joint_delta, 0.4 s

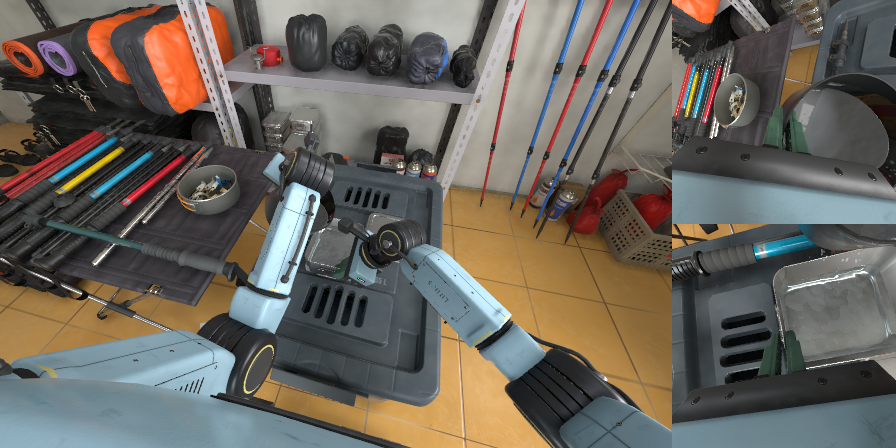R joints 34 4 -52 76 -129 68 -44, 437 94 493, 5 57 -82, 100 -3 4, 9. L joints 24 -8 -8 97 -43 -88 165, 551 264 633, 52 55 -66, -1 -77 -64, 6. Torso joints 19. Camera 98 19 1049, 65 16 -74, 24 -97 0

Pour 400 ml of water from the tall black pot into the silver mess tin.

R500500500500500500500499 L541491605517635445452495
